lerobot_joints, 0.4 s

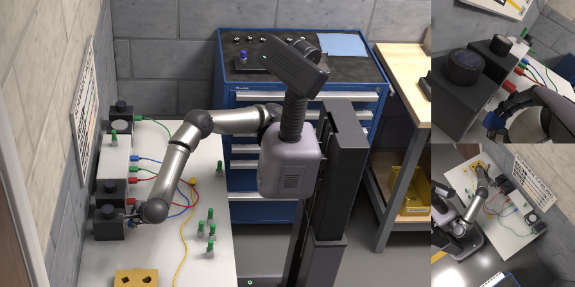R joints 111 -19 53 66 100 96 -11, 513 90 53, 34 -3 -94, 1 -100 4, 15, tips 11 27 104, 19 54 105, 6 54 105, -9 36 47. Torso joints 727. Base. Camera 393 1214 1311, -8 -76 -64, -100 6 5
{"j1.pos": 110.9, "j2.pos": -18.5, "j3.pos": 53.5, "j4.pos": 65.7, "j5.pos": 100.0, "j6.pos": 95.5, "j7.pos": -11.0, "grip.pos": 18, "thumb_x.pos": 11.5, "thumb_y.pos": 26.6, "thumb_z.pos": 103.8, "index_x.pos": 19.0, "index_y.pos": 53.8, "index_z.pos": 105.3, "middle_x.pos": 5.5, "middle_y.pos": 53.6, "middle_z.pos": 104.9, "ring_x.pos": -9.1, "ring_y.pos": 36.2, "ring_z.pos": 46.7, "t1.pos": 726.5, "forward.pos": 0.0, "left.pos": 0.0, "turn_left.pos": 0.0}

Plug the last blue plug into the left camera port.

{"j1.pos": 110.7, "j2.pos": -18.6, "j3.pos": 53.3, "j4.pos": 65.2, "j5.pos": 99.9, "j6.pos": 95.4, "j7.pos": -11.1, "grip.pos": 0, "thumb_x.pos": 15.3, "thumb_y.pos": 53.5, "thumb_z.pos": 91.3, "index_x.pos": 18.0, "index_y.pos": 40.2, "index_z.pos": 99.7, "middle_x.pos": 4.2, "middle_y.pos": 39.1, "middle_z.pos": 97.8, "ring_x.pos": -9.1, "ring_y.pos": 36.2, "ring_z.pos": 46.6, "t1.pos": 726.5, "forward.pos": 0.0, "left.pos": 0.0, "turn_left.pos": 0.0}
